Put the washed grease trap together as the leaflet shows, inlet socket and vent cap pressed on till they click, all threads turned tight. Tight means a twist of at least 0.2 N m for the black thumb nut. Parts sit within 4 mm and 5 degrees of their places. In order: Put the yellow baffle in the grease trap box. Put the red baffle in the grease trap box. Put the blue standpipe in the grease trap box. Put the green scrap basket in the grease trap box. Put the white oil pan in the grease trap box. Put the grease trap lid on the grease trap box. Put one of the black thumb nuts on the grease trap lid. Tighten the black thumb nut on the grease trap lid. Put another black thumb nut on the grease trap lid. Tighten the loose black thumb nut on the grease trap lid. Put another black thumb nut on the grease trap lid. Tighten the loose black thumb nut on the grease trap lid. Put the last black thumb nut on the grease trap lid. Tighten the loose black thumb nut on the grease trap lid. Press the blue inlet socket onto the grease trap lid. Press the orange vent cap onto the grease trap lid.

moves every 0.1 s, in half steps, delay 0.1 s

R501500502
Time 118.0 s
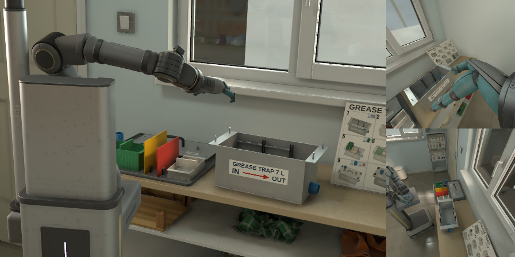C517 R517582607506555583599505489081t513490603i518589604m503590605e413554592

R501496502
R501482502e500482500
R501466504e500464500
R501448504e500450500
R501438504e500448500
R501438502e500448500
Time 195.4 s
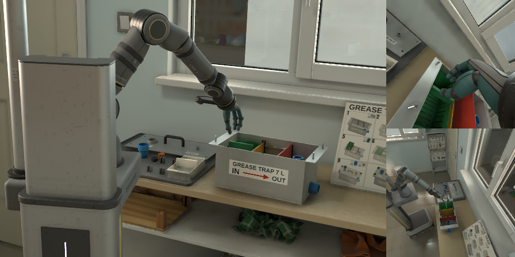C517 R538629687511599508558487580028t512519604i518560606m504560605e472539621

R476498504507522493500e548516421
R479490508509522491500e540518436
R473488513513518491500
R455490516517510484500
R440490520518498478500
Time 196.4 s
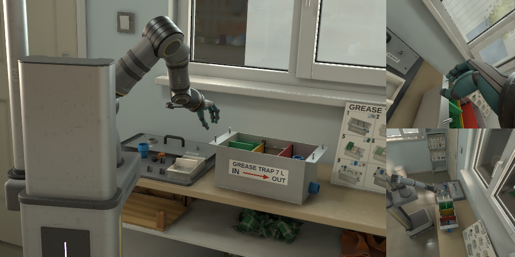C517 R518627695529592525552463577028t512519604i518560606m504560605e482543601

R434518523483462508500
R436532518477468516500
R443544516472476523500
R455558514469486527500
R467566513471496527500
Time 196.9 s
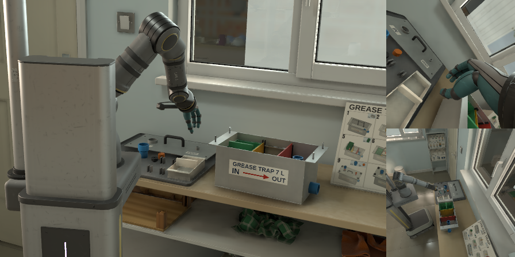C517 R504634699514598516533481592028t512519604i518560606m504560605e480541607

R483564512474500523500
R493554509481502514500
R498534504489502507500
hold
hold
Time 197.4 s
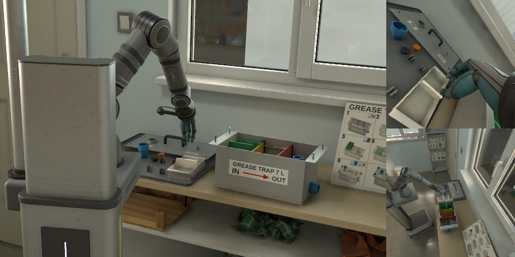C517 R500646701500600500534500594028t512519604i518560606m504560605e473541625

hold
R500526500
R498554500498500500500
R498580500
R498586502
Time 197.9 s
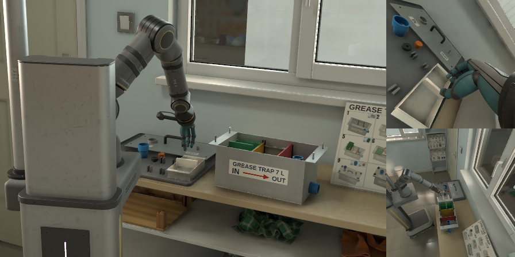C517 R500652700500600499535501594028t512519604i518560606m504560605e476544626

R500576500
R500558500
R500532500
hold
R500502500
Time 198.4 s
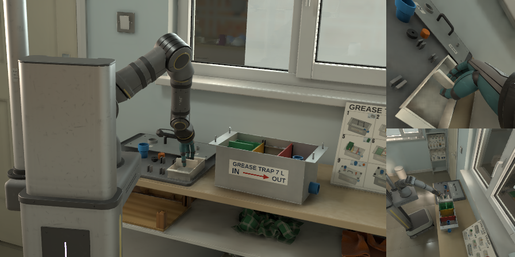C517 R500665700500600499535501594028t512519604i518560606m504560605e488557626

R500500500t500503500i500496500m500497500
Rt500505500i500493500m500495500
Rt500505500m500495500
Rt500505500i500493500m500494500
Rt500504500i500493500m500494500
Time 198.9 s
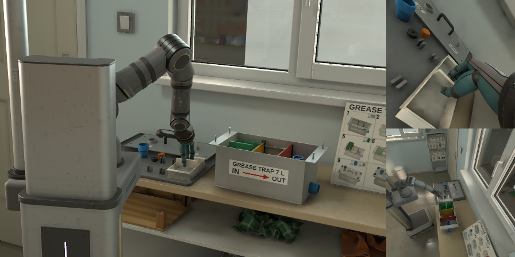C517 R500665700500600499535501594018t512523604i518553606m504555606e488557626

Rt500504500i500493500m500494500
Rt500504500i500492499m500494499
Rt500504500i500493499m500494500
Ri500497499m500495500
Rt500500499i499499499m500495500
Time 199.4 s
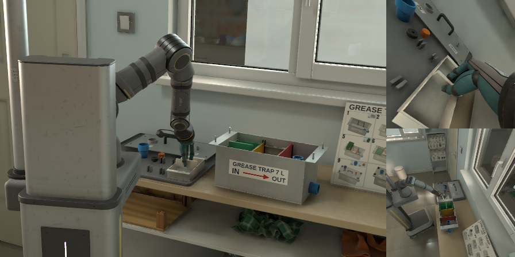C517 R500665700500600499535501594006t513528605i518545606m504546606e488557626

Rt501505499i499496499m500500499
Rt501508498i499494499m500500499
hold
Rm500498499
hold
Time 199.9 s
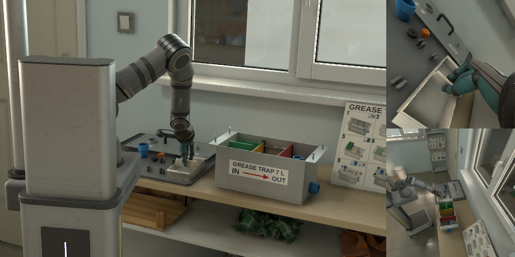C517 R500665700500600499535501594004t513528605i518544606m504545605e488557626

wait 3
R500502500
hold
hold
R500478500
R502450500
R502414502
R500394500498500500500
R500378500
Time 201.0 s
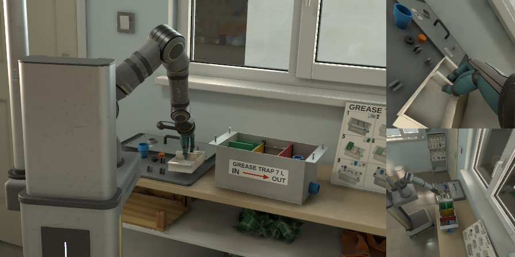C517 R500656700500600499535501594004t512528605i518544606m504545605e483551626

R504370500500500500500
R518368496
R533372491500502500500
R556388480500504500500
R578408472498506500500
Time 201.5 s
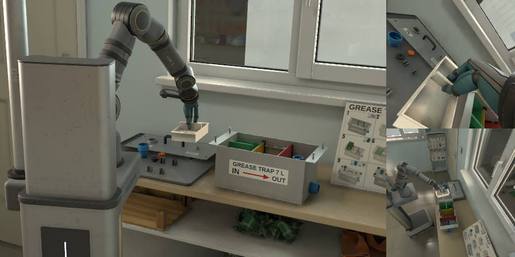C517 R503628699500600499535501594004t512528605i518544606m504545605e459534626

R599434464498506500500
R612456459498506500500
R618476456500506500500e539518510
R622490454500508500500t500507498
R622498456500508500500
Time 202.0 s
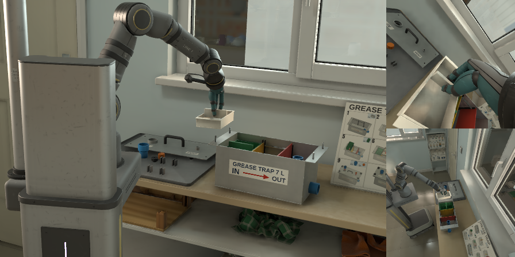C517 R526616690499600499539501592004t512528605i518544606m504545605e461534623

R622500454500506500500
R622502456500506500500
R620506454500506498500
R618514456500506498500
R611522459500506498500
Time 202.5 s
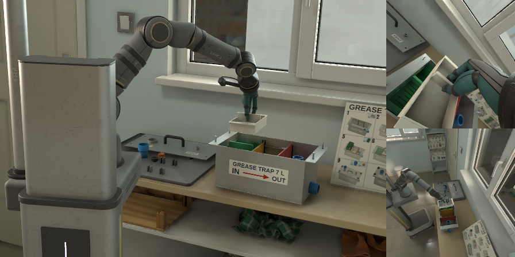C517 R553616679499600498544502590004t512528605i518544606m504545605e475543626

R587532467
R560538478
R531530489
hold
R504504500
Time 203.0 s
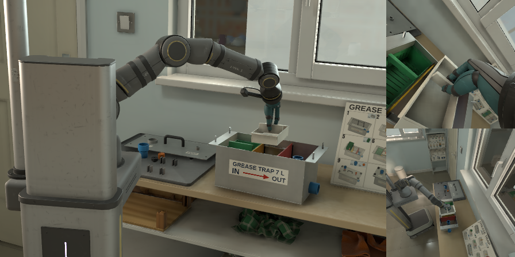C517 R569623673499600498546502589004t512528605i518544606m504546605e487556626

hold
hold
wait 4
R498498500
hold
hold
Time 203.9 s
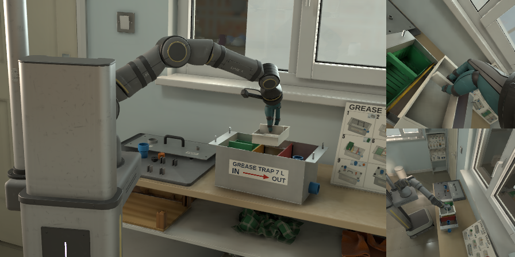C517 R569624673500600498546502589004t512528605i518544606m504546605e488556626

hold
R498506500504506502500
R498514498508510501500
R498522498508512501500
R498524498506510499500
R498524500504508500500
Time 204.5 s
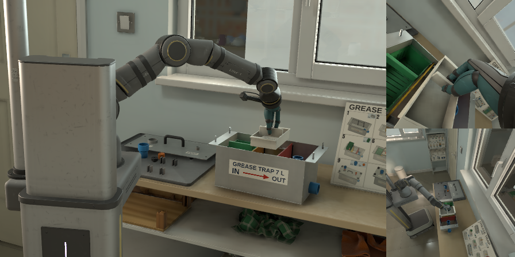C517 R569626673499600502550498586004t512528605i518544606m504546605e488555625

R498522500
R500516500
R500510500
hold
hold
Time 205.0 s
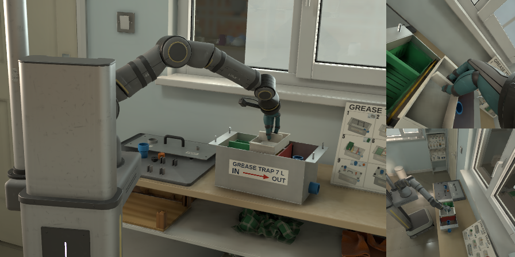C517 R569630673499600504553497585004t512528605i518544606m504546605e488556625

hold
R500504502500498500500
R500510502502498498500
R500516500
R500518500
R500514500
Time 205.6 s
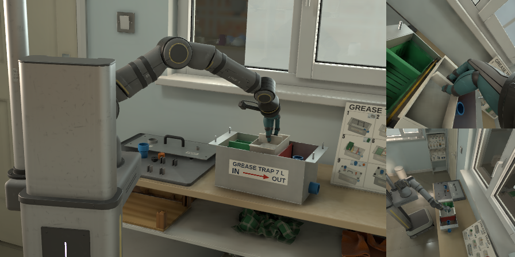C517 R569632673500600505552496585004t512528605i518544606m504546605e489557624

R500508500
hold
R498500500
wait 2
R498506502494500503500
R500512502490500505500
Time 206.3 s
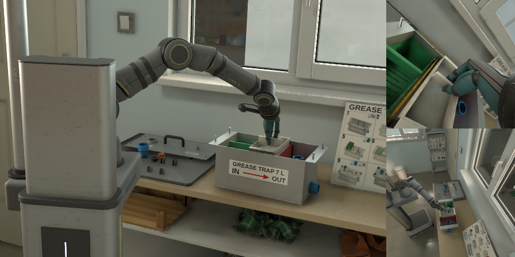C517 R569634673500600505552496585004t512528605i518544606m504546605e489557624

R500514502490500505500
R500510502492500503500
R500506502
R500506502500500500500
R500508500506500497500
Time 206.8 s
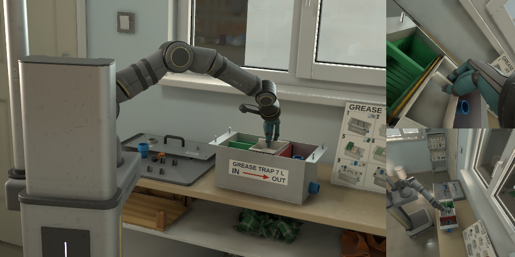C517 R569637673497600499552502585004t512528605i518544606m504546605e490560627

R498510498510500495500
R498508498
hold
R500502502502500500500
R500500500
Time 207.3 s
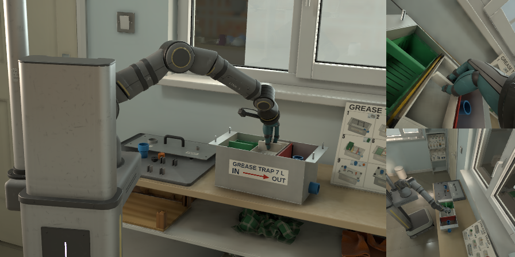C517 R569639673500600503552497585004t512528605i518544606m504546605e490559625

hold
hold
hold
R500508500
R500518500
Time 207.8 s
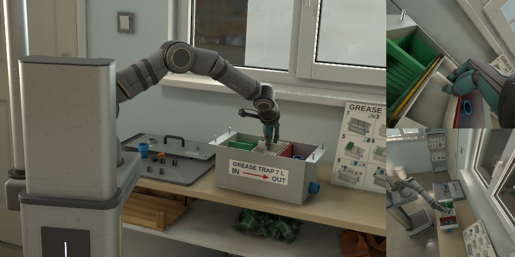C517 R569639673500600504552497585004t512528605i518544606m504546605e491560624

R500524500
R500522502
R498514502t502507498
R498508502
hold
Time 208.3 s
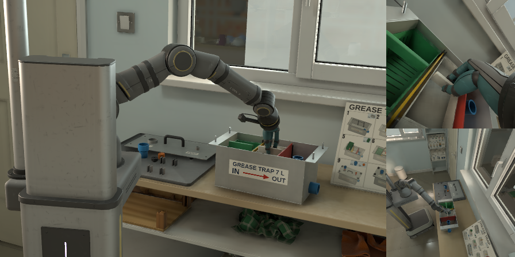C517 R569643673500600504552497585004t512528605i518544606m504546605e492562624

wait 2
Rt501506499i500497499m500499499
Rt500502500i500499500m500499500
Rt500499500i500501500m500501500
Rm500501500
Rt500498500i500502500m500502500
R500500500t500497500i500503500m500503500
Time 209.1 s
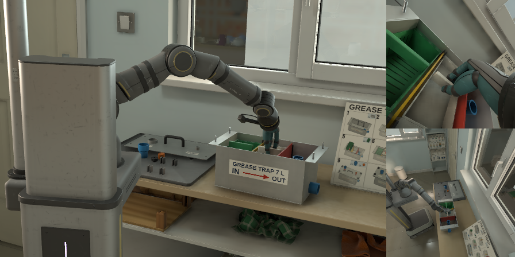C517 R569643673500600504552497585007t512526605i518545606m504546605e492562624

Rt500495500i499507500m500507500
Rt501492500i500513500m500510500
Rt501495500
Rt501499499i500506499
hold
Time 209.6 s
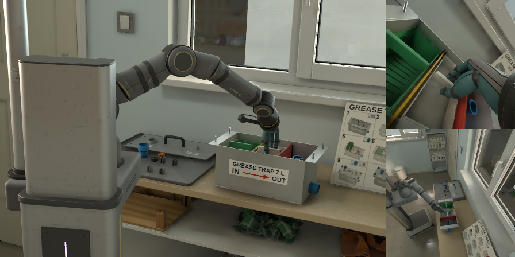C517 R569643673500600504552497585024t512519605i518556606m503556605e492562624

hold
Rt500501500
R500486502
R500472502
R498456502
R498450500
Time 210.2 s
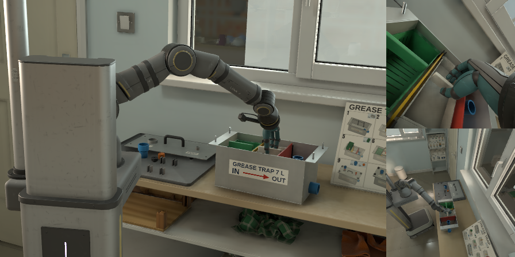C517 R569641673500600504552497585024t513521604i517558605m503558605e491561624

R500448500
R500456500
R500470500
hold
R500494500
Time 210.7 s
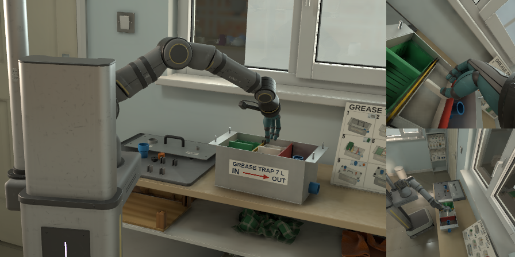C517 R569632673500600504552497585024t513521604i517558605m503558605e489557624

hold
hold
hold
hold
Rt512504500i501509501m500504501
Rt533521493i502530498m500517504
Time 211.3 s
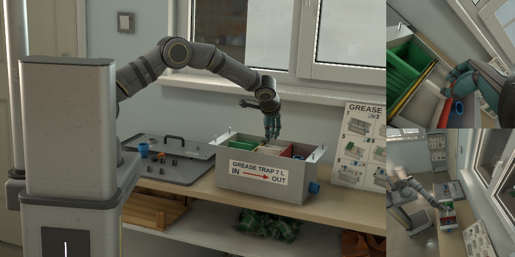C517 R569631673500600504552497585024t513521604i517558605m503558605e489557624

Rt542537481i504549487m500542499
Rt530549468i504548479m500562482
Rt502550462i503530482m500551478
Rt491534473i501513490
Rt495514487i501506494m500505495
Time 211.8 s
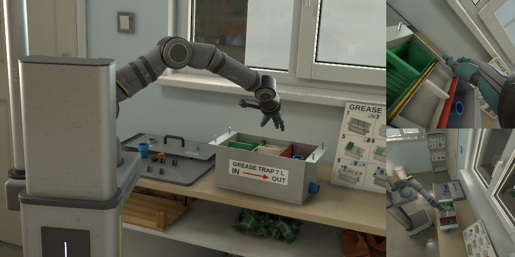C517 R569631673500600504552497585029t556577570i522614587m503623592e489557624

Rt499504496i500496502m500496503
Rt502499501i499477510m501481511
Rt501497503i497460507m501463510
Rt502496504i498461500m501455501
Rt501497503i499474493m500466494
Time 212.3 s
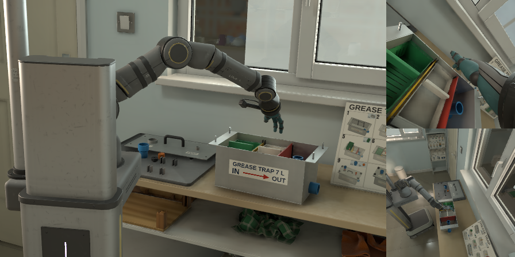C517 R569631673500600504552497585000t552583565i520585595m504597601e489557624

Rt502498502
Rm500494497
hold
hold
Rt500499500e505500489
Re512498475
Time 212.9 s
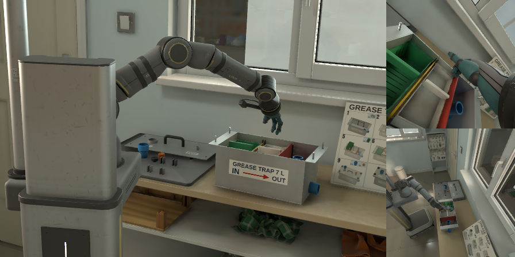C517 R569631673500600504552497585000t555581567i520568588m504571594e489557624

Rt500500499e516500462
Re516502458
Re516506458
R498498502e516506460
Rt500500501e516508460
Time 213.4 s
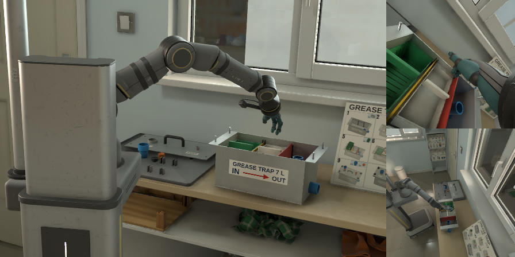C517 R569631673500600504552497585000t554580566i520568588m504571594e491557617

R494498503502500498500i499491496m500490495e512504463
R483498508503502492500t499500500i500495496m500494495e499488468
R465496515506504483500t499500500i500494497m500493496
R450494523511506473500t499500500i500494497m500494496
R442494526515506466500i500497500m500497500
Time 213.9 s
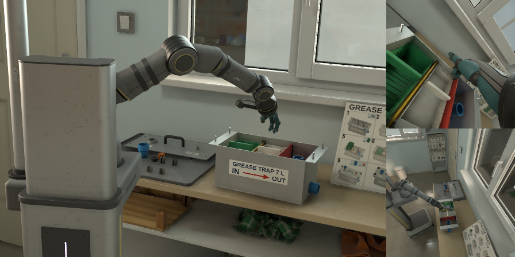C517 R566631674504600505553493585000t554581567i519562584m504564589e492555609

R442496524516506462500i500499500m500499500
R442498522518506462500t501500500
R444498522520506460500
R444496524520504460500
R442494526520502460500
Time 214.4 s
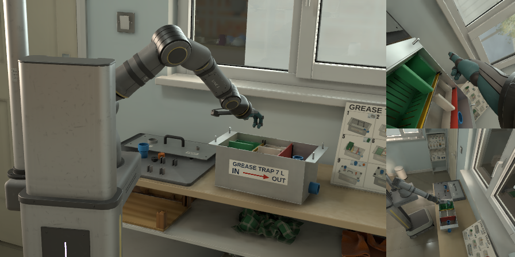C517 R555630680532593517551468580000t554580567i519559584m504561588e488549600

R436494528518496460500
R429494533518490460500
R417494538517484464500
R404492546514478477500
R395490553509472491500
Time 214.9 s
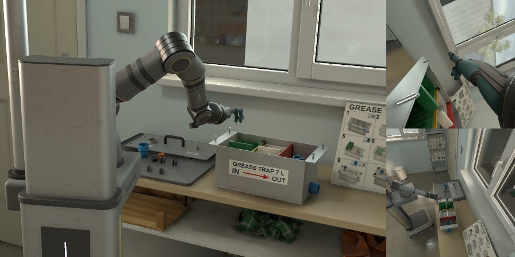C517 R541628687558576530535444575000t554580567i519559584m504561588e491553596

R391488555507468505500
R391488555506468516500e496494504
R393488553506470523500e500502502
R395492553509472527500
R398498550513480527500
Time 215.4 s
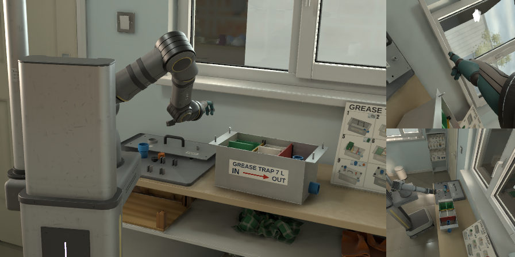C517 R517625699547575547519439577000t554580567i519559584m504561588e491553598

R406504547516486521500
R425510538515494513500
R446516527511498507500
R466526517508500503500e523538526
R475528513e520540520
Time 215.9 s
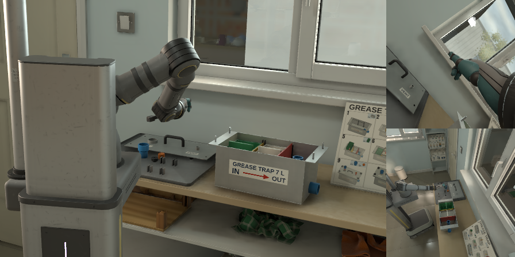C517 R497626709531575559521434572000t554580567i519559584m504561588e494558604

R486522505e515528511
R494510503e505512506
Re500502502
hold
hold
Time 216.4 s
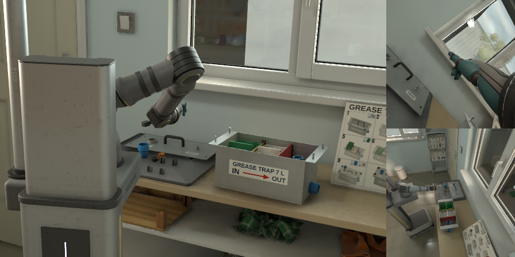C517 R494630711531573561521433571000t554580567i519559584m504561588e497563606

hold
hold
R502500502
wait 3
B501500498
B503498487
B507494470
R502500502 B511491453
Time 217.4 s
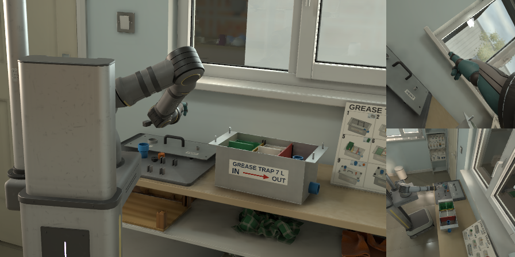C517 R496630711532573560522433571000t554580567i519559584m504561588e497563606

B514489441
B515488435
B515488436
B513489444
B510492457
